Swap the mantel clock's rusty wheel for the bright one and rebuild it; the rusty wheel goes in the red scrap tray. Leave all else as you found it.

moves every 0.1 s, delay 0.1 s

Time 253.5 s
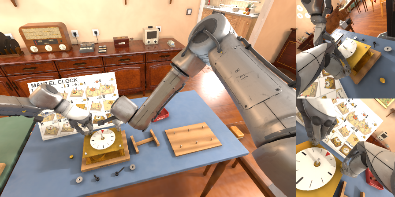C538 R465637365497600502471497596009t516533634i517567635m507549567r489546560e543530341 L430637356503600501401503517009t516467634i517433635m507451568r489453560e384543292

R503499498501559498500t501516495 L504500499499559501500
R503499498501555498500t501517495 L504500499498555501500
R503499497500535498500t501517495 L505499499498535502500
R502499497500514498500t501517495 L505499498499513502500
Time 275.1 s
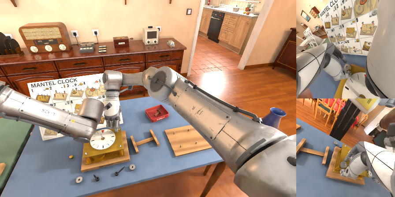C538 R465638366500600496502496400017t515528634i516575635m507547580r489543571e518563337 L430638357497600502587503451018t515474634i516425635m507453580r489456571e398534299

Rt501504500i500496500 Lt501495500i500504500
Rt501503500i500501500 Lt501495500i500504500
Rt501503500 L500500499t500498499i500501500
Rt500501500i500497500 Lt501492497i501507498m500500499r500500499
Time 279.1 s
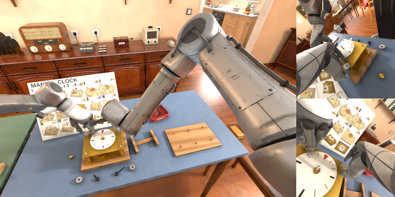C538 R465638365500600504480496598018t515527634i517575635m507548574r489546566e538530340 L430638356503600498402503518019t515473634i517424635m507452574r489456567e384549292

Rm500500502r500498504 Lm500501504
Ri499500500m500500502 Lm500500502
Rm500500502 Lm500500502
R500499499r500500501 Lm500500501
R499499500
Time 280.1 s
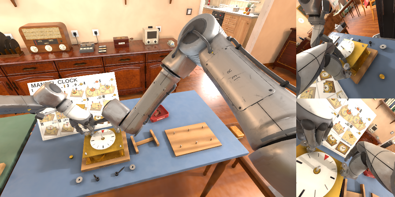C538 R465638365499600504480496598019t515526634i516575635m507547580r489544571e538530341 L430638356503600499402503518019t515474635i516424635m507453580r489457572e383549291

Ri501491500 Lt501494500i500505500
Rt501504500i500496500 Lt501495500i500505500
Rt500499500i500496500 Li500505500
Rt500504499i500498499 Lt500496499i500505499r500500499
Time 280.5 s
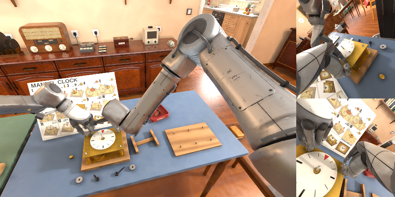C538 R465638365499600504480496598011t515530634i517569635m507547580r489544571e538530341 L430638356503600499402503518010t516467635i516430636m507453580r489457572e383549292

Rt501510497i501491497m500500497r500500497 Lt501489497i502511497m500500497r500500497
R501499499500504500500t501517495i502486495 L501499499500504500500t502483494i503516494
R501498499500524500500t501516496m500500496r500500497e478503496 L501499499500524500500t501484494m500500496r500500497
R500498500500546500500t501516496i502486496m500500497r500500497e458507491 L501499499500546500500t501483494i502517494m500500497r500500497
R500499500500558500500t501516496m500500497r500500497 L501499499500558501500t501483495m500500497r500500497
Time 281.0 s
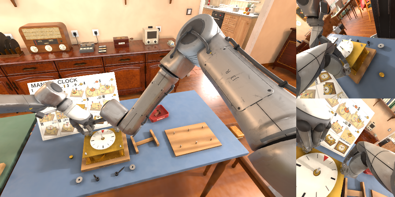C538 R465638365500600504493496600009t515532634i517566634m507547577r489544568e535530340 L430638356503600499405503531007t516465634i517431635m507453577r489457569e386550294

R501499499500557499500t501516495i502488496m500500497r500500497e456518489 L502498498499557501500t501484495i503518495m500500497r500500497
R503499497500538498500t501515496i502488496m500500497r500500497 L503498499499538501500t501484496m500500497r500499497
Rt501514496m500500497r500501497 Lt501485496m500500497r500499497
Rt500510497m500500497r500501497 Lt501485495m500500497r500499497
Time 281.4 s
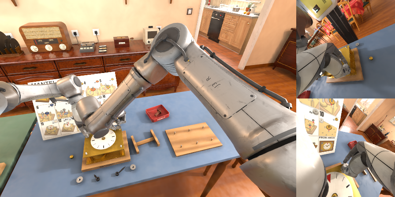C538 R465638365502600502560497580004t516536633i518565634m507548573r489544565e521535336 L430638356503600497448504585006t516464634i516431635m507453573r489457565e405556304

Rt500509497m500500497 Lt501485495m500500497
Rt500509497m500500497r500501498 L504498498500501501500t501485495i503518494m500499497r500499498
R504499497500501500500t500509497i501487495m500501498 Lt501485495
Rt500509497r500501499 Lt501485495r500498499
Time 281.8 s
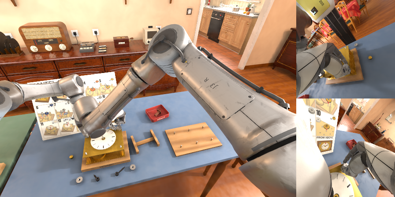C538 R464638365502600503562496579003t516537633i518565635m507548569r489545562e519535336 L430638356502600497450504587006t516464634i516431635m507453569r489455562e406556305

Rt500505498i501492497 Lt500491497i502511497r500499500
Rt500501500i500499500m500499501 Lt500498500i500502500r500501501
Rt500499500i500501500r500499501 Lt500501500i500499500m500501501
hold
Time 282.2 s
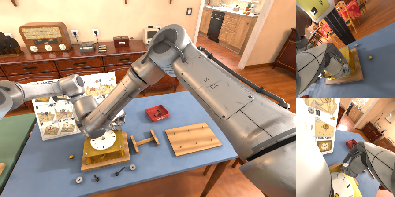C538 R464638365502600503562496578005t516536633i518566635m507548569r489546561e519535336 L430638356501600497450504587008t516466634i516431636m507452568r489455561e406556305

Rt500499500i500500499 Li500499500
Rt500499500i500500499 Lt500500499i500499500
R503498498t500496500i500503500 L502498498t500502500i500496500
R503496499t499492500i499507500m500500504r500499504 L502496498t499508500i500493500m500500502r500501504
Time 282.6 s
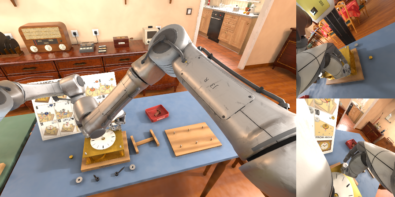C538 R464638365502600503562496578008t516534633i518569634m507547569r489545562e519535336 L430638356501600497450504587011t516468634i516429636m507453569r489455562e406556305

R502492500t498490501i498508501m500500507r500499506 L501492498t499509500i500495500m500500507r500501506
R501487500t499494501i498505501r500499506 L501486498t499506500r500501506
R503484495500493500500m499500506r500500505 L500484492500495500500t500502500m499500507r500500505
R509486484500477500500m499500505r500500504e518480502 L500486477500482500500t500499500m499500502r500500504
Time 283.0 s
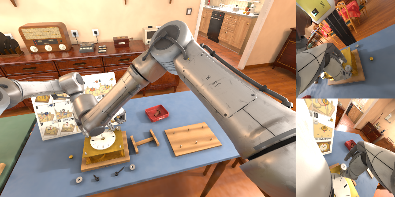C538 R465634365502600503562496578021t514525634i516577636m507547576r489544568e520533336 L430634356501600497450503587022t514476634i516423636m507453575r489457568e405554305

R514490474500462500500 L501490460500468500500m500500502e445469467
R517494467500451500500m500500502 L502493447501457500500m500500503e433466451
R519497464500445500500 L502496440500451499500
R520500464499444500500 L502498440500448498500
